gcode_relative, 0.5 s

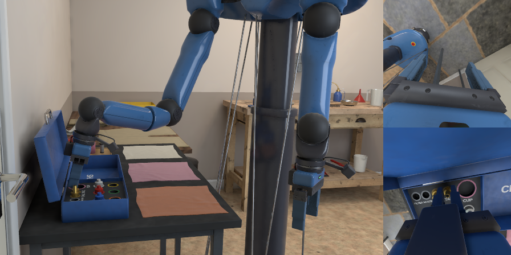R 614 -315 78, 18 -17 -97, -68 -74 0, 19. L 430 320 72, 0 0 -100, 100 0 0, 94. Base. Camera 1352 588 455, -82 -54 -18, -56 83 3

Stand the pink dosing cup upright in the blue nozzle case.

T1 G91 G1 X-43.7 Y-33.2 Z33.8
